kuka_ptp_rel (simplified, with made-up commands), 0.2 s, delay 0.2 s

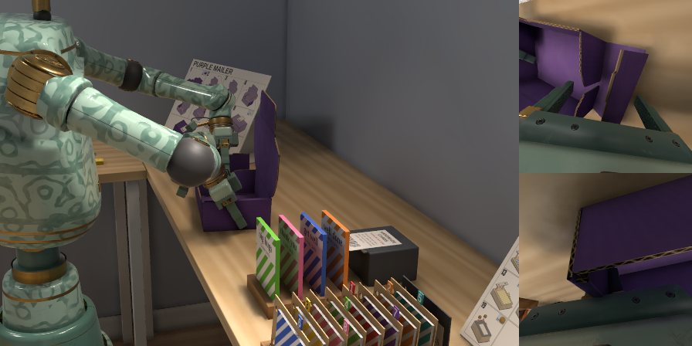R joints 70 25 -96 106 64 -98 124, 472 -75 21, 48 -3 -88, 8 100 1, 9. L joints 65 49 -74 91 116 -79 52, 482 203 49, -3 -45 -89, 7 89 -46, 110. Torso joints 362. Base. Camera 162 -1581 647, 22 92 -31, 97 -23 1

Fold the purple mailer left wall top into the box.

R: GRIP(4.6)
L: PTP_REL {A1 1.64, A2 -0.71, A3 0.05, A4 2.23, A5 0.76, A6 -0.41, A7 3.37}
L: GRIP(110.0)
